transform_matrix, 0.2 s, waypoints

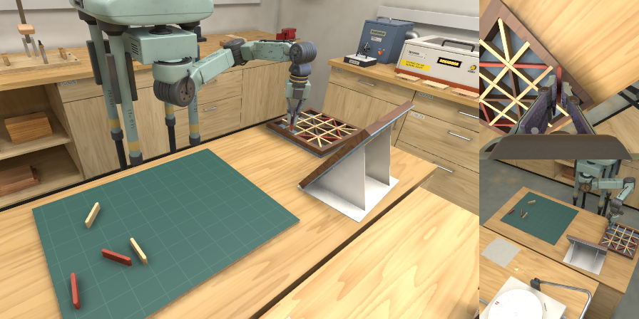R 486 350 81, 0 -1 -100, -66 -75 1, 7. Base. Camera 1146 -441 548, -65 53 -55, 61 79 4
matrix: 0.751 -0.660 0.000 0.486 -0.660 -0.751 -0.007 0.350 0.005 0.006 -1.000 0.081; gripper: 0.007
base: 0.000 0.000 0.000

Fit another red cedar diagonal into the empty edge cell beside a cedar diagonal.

matrix: 0.733 -0.680 -0.002 0.486 -0.680 -0.733 -0.004 0.372 0.001 0.004 -1.000 0.071; gripper: 0.000
